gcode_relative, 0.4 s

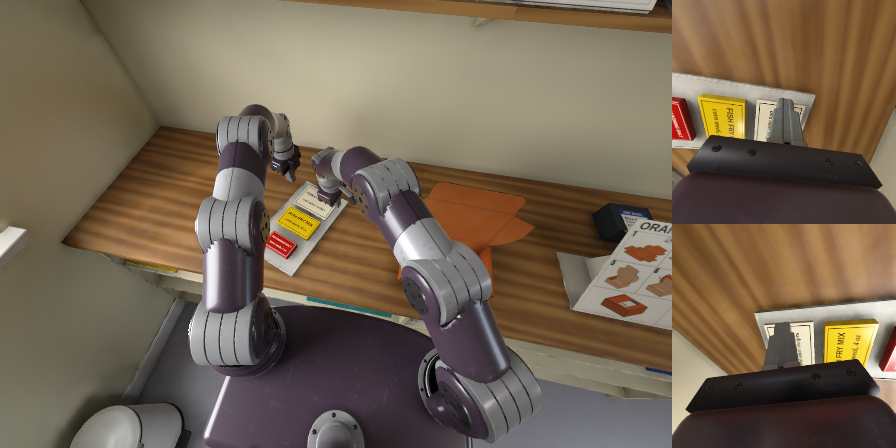R 524 123 91, 19 -6 -98, -92 34 -20, 0. L 597 299 93, 7 -2 -100, 94 -35 7, 0. Base. Head 12 58. Camera 12 16 791, 52 11 -85, 21 -98 0

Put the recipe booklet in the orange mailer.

T1 G91 G1 X7.9 Y-6.6 Z-21.8 A1.0 B1.9 C0.0 S0.0
T2 G91 G1 X5.5 Y-3.1 Z-23.1 A-0.1 B0.0 C-0.5 S0.0
